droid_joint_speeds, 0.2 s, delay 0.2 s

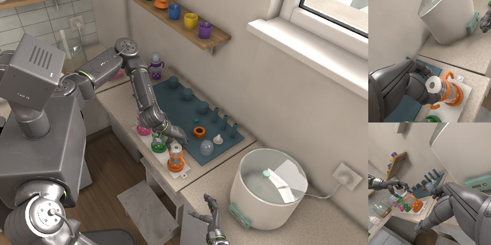R joints 40 25 -49 56 134 -72 -18, 498 -47 91, -64 76 -13, 76 65 0, 76, tips 13 -5 105, 18 83 105, 3 84 105, -10 84 102, -24 84 88. L joints 96 58 -119 134 37 -71 96, 442 193 132, -1 0 -100, -100 -10 1, 39, tips 14 -12 104, 20 -64 105, 5 -64 105, -9 -36 47, -18 -35 42. Torso joints 826. Base. Camera 336 -524 1028, 12 68 -72, 99 -13 5

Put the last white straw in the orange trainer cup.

[0.00, 0.00, 0.00, 0.00, 0.00, 0.00, 0.00, 0.05, 0.000, 0.000, 0.000, 0.000, 0.000, 0.000, 0.000, 0.000, 0.000, 0.000, 0.000, 0.000, 0.000, 0.000, 0.000, -0.02, -0.01, 0.00, 0.00, -0.02, -0.01, 0.02, 0.69, 0.000, 0.000, 0.000, 0.000, 0.000, 0.000, 0.000, 0.000, 0.000, 0.000, 0.000, 0.000, 0.000, 0.000, 0.000, 0.000, 0.000, 0.000, 0.00]
